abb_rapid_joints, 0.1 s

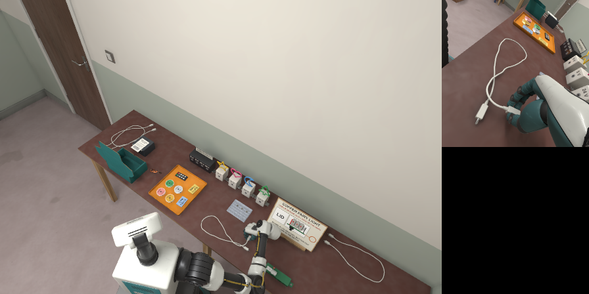R joints 4 43 88 79 -80 -66, 381 -386 43, -6 3 -100, 45 89 0, 8, tips 14 34 124, 24 56 126, 7 57 124, -10 42 56, -22 42 51. Torso joints 430. Base. Camera -302 -286 1617, 65 10 -76, 20 -98 4
MoveAbsJ [4.1,43.4,87.6,78.6,-79.9,-66.3], vmax, fine, tool0;
g_MoveTo 7.5;
Set_thumb [14.4,33.8,124.3];
Set_index [23.7,55.5,125.7];
Set_middle [6.8,57.2,124.4];
Set_ring [-10.4,41.9,56.1];
Set_little [-22.1,42.2,50.7];
Set_torso [429.6];
Set_base [0.0,0.0,0.0];

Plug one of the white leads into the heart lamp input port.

MoveAbsJ [12.8,38.6,79.1,74.7,-92.1,-79.6], vmax, fine, tool0;
g_MoveTo 0.0;
Set_thumb [16.9,54.8,117.0];
Set_index [21.2,44.2,121.3];
Set_middle [5.7,49.6,120.8];
Set_ring [-10.2,41.7,56.3];
Set_little [-21.4,41.3,51.0];
Set_base [0.1,0.0,0.0];
